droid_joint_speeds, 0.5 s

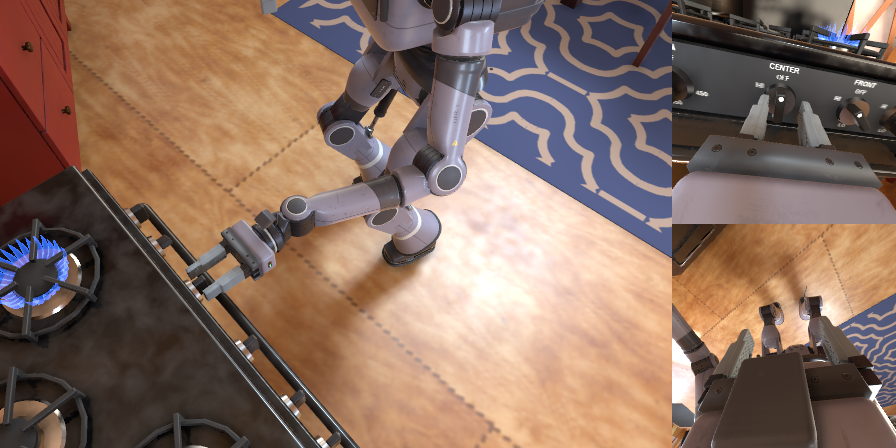R joints 116 9 -89 97 -64 92 -91, 341 8 1027, 0 0 -100, 0 -100 0, 94. L joints 10 27 -6 83 116 23 91, 601 454 822, 94 35 2, 35 -94 0, 42. Torso joints 309. Camera 525 895 1640, -19 -49 -85, -94 35 0

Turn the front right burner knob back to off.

[0.00, 0.00, 0.00, 0.00, 0.00, 0.00, 0.00, 0.00, -0.18, -0.37, 0.10, 0.32, -0.04, 0.12, 0.38, 0.55, 0.000]
